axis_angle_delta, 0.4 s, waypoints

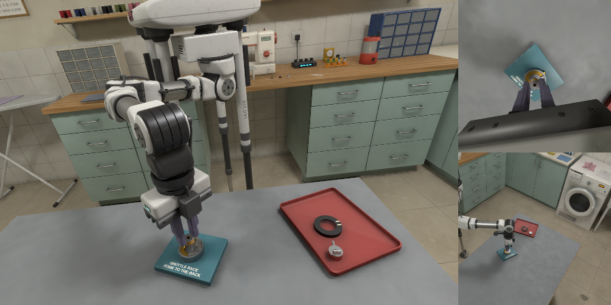R 746 -293 916, -1 -2 -100, -34 94 -1, 19. Camera 1094 -327 1275, -81 32 -49, 42 90 -10

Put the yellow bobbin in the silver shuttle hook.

position: 0.1 0.1 -0.9; gripper: 0.0
